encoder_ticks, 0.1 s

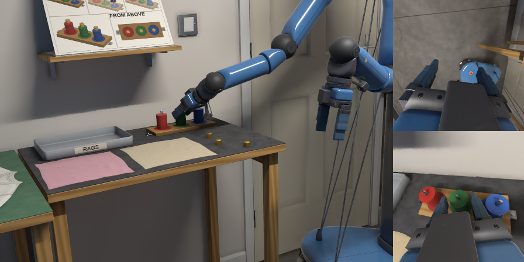R joints -15 35 43 -56 -67 89, 703 -229 66, 45 -67 -59, -83 -56 0, 55. L joints 32 -1 120 5 -110 -30, 394 390 113, 17 0 -99, 0 -100 0, 94. Torso joints 713. Base. Camera 1010 1593 474, -19 -95 -25, -98 21 -5
1881,2442,2541,1412,1282,3058,55,2415,2035,3410,2110,794,1709,94,713,0,0,2048

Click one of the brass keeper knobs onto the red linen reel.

1872,2431,2569,1417,1265,3048,55,2415,2035,3410,2110,794,1709,94,713,0,0,2048
